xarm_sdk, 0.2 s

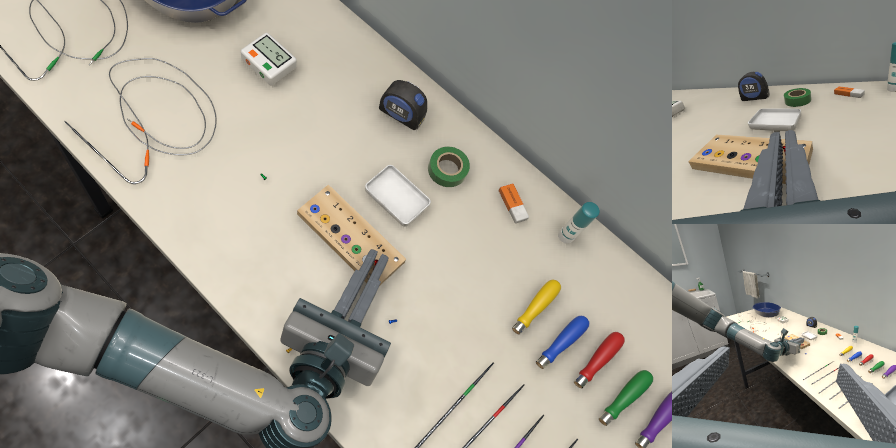R 596 -18 401, -18 95 -27, 97 13 -21, 128. L 547 673 46, 40 88 -26, 91 -42 -1, 5. Camera 440 331 934, 5 41 -91, 100 2 7
right.set_servo_cartesian([596.4, -18.5, 401.5, -141.6, -69.8, 60.7])
right.set_gripper_position(850)
left.set_servo_cartesian([547.5, 672.8, 45.8, -176.9, -74.8, 62.1])
left.set_gripper_position(35)

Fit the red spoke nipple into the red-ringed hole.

right.set_servo_cartesian([596.1, -18.4, 401.5, -141.6, -69.9, 60.8])
left.set_servo_cartesian([551.6, 667.2, 39.6, -170.9, -77.9, 56.0])
left.set_gripper_position(42)
